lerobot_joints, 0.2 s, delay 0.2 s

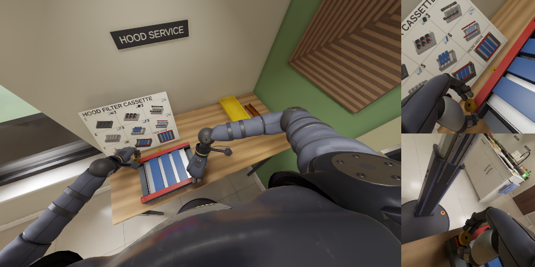R joints 52 38 -94 107 89 -60 -78, 283 -72 87, 0 0 -100, -75 67 0, 32, tips 15 23 125, 24 70 125, 6 70 125, -10 40 66, -21 39 60. L joints 9 48 -40 111 23 -53 32, 453 218 87, -1 0 -100, -96 29 1, 32, tips 15 -24 124, 24 -70 125, 6 -71 125, -10 -41 66, -21 -38 59. Torso joints 929. Base. Head -18 58. Camera 115 -21 746, 50 -16 -85, -31 -95 0
{"right_j1.pos": 51.9, "right_j2.pos": 38.1, "right_j3.pos": -94.4, "right_j4.pos": 107.1, "right_j5.pos": 89.5, "right_j6.pos": -60.5, "right_j7.pos": -77.7, "right_grip.pos": 34, "right_thumb_x.pos": 15.2, "right_thumb_y.pos": 23.0, "right_thumb_z.pos": 124.6, "right_index_x.pos": 23.9, "right_index_y.pos": 70.2, "right_index_z.pos": 125.5, "right_middle_x.pos": 6.0, "right_middle_y.pos": 70.2, "right_middle_z.pos": 124.8, "right_ring_x.pos": -9.7, "right_ring_y.pos": 39.6, "right_ring_z.pos": 65.6, "right_little_x.pos": -21.4, "right_little_y.pos": 39.1, "right_little_z.pos": 59.5, "left_j1.pos": 9.2, "left_j2.pos": 47.5, "left_j3.pos": -39.9, "left_j4.pos": 111.2, "left_j5.pos": 23.0, "left_j6.pos": -53.1, "left_j7.pos": 32.1, "left_grip.pos": 33, "left_thumb_x.pos": 15.1, "left_thumb_y.pos": -23.6, "left_thumb_z.pos": 124.3, "left_index_x.pos": 24.1, "left_index_y.pos": -70.0, "left_index_z.pos": 125.2, "left_middle_x.pos": 6.0, "left_middle_y.pos": -70.9, "left_middle_z.pos": 125.2, "left_ring_x.pos": -9.8, "left_ring_y.pos": -40.6, "left_ring_z.pos": 66.1, "left_little_x.pos": -21.4, "left_little_y.pos": -38.5, "left_little_z.pos": 59.1, "t1.pos": 929.0, "forward.pos": 0.0, "left.pos": 0.0, "turn_left.pos": 0.0, "pan.pos": -18.1, "tilt.pos": 58.0}

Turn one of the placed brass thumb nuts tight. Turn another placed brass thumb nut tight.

{"right_j1.pos": 59.0, "right_j2.pos": 22.1, "right_j3.pos": -102.0, "right_j4.pos": 97.5, "right_j5.pos": 93.0, "right_j6.pos": -84.1, "right_j7.pos": -110.9, "right_grip.pos": 29, "right_thumb_x.pos": 15.2, "right_thumb_y.pos": 27.0, "right_thumb_z.pos": 124.6, "right_index_x.pos": 23.9, "right_index_y.pos": 66.7, "right_index_z.pos": 125.5, "right_middle_x.pos": 6.0, "right_middle_y.pos": 67.7, "right_middle_z.pos": 125.8, "right_ring_x.pos": -9.8, "right_ring_y.pos": 39.7, "right_ring_z.pos": 65.2, "right_little_x.pos": -21.5, "right_little_y.pos": 39.2, "right_little_z.pos": 59.3, "left_j1.pos": 3.9, "left_j2.pos": 25.0, "left_j3.pos": -31.8, "left_j4.pos": 110.7, "left_j5.pos": -10.8, "left_j6.pos": -85.9, "left_j7.pos": 67.5, "left_grip.pos": 29, "left_thumb_x.pos": 15.1, "left_thumb_y.pos": -27.1, "left_thumb_z.pos": 124.3, "left_index_x.pos": 24.1, "left_index_y.pos": -67.1, "left_index_z.pos": 125.2, "left_middle_x.pos": 6.0, "left_middle_y.pos": -67.9, "left_middle_z.pos": 125.2, "left_ring_x.pos": -9.8, "left_ring_y.pos": -40.7, "left_ring_z.pos": 65.9, "left_little_x.pos": -20.9, "left_little_y.pos": -38.7, "left_little_z.pos": 58.4, "t1.pos": 930.1, "forward.pos": 0.0, "left.pos": 0.0, "turn_left.pos": 0.0, "pan.pos": -18.2, "tilt.pos": 57.9}
